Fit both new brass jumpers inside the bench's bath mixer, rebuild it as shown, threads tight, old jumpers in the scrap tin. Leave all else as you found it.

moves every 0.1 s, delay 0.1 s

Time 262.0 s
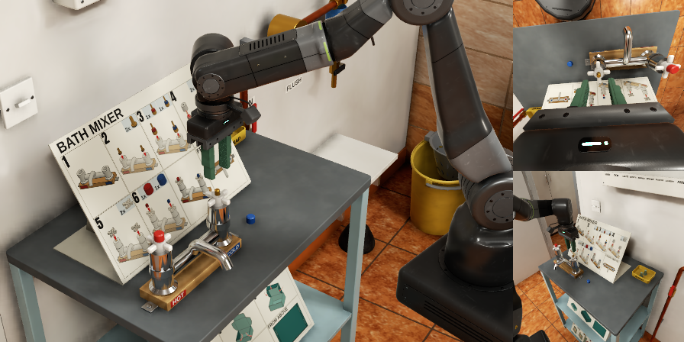C534 R482715571500600500442500419036e564615554

R524532533
R521537528
R517542522
R513545517
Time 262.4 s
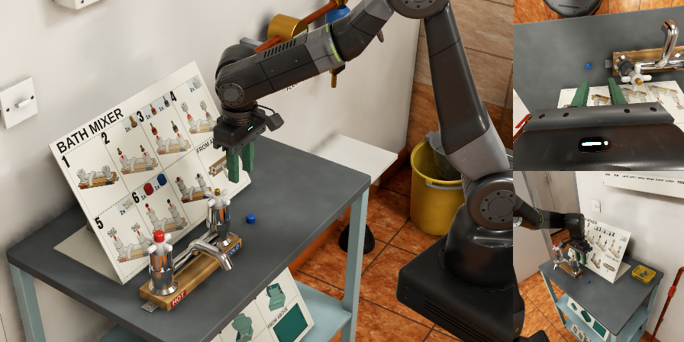C534 R493729585501600499442500419036e563616560

R509545511
R506541506
R503530503
R502518501
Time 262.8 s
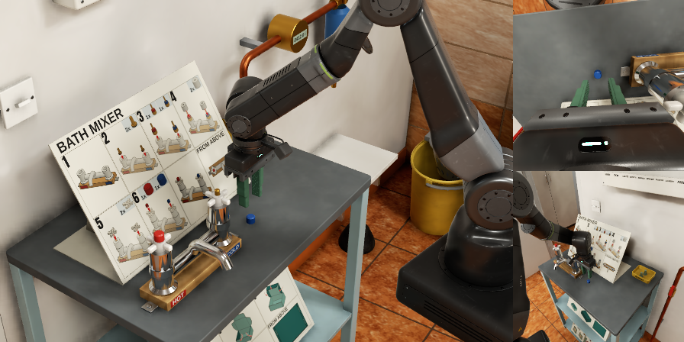C534 R497748590501600500442500419036e553622564

R502508500
hold
hold
hold
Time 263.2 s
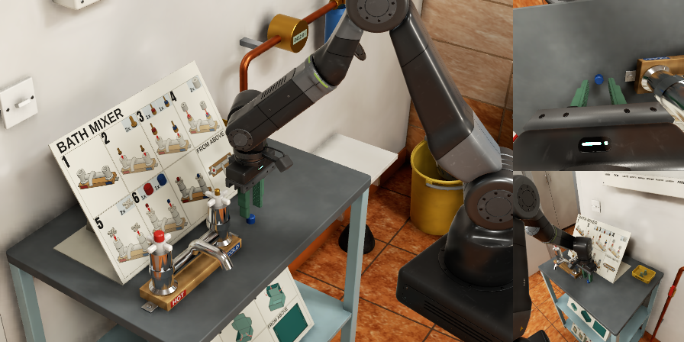C534 R497754591501600500442500419036e550624564

hold
R500506500
R500512500
R501514500
R501511500
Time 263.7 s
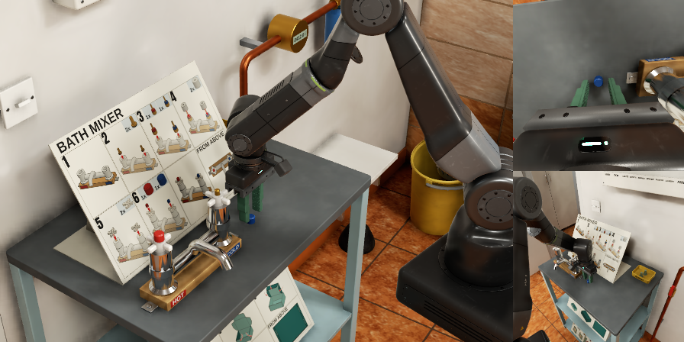C534 R497757591501600500442500419036e548625565

R501506500
R501501500
hold
R501499500500500501464
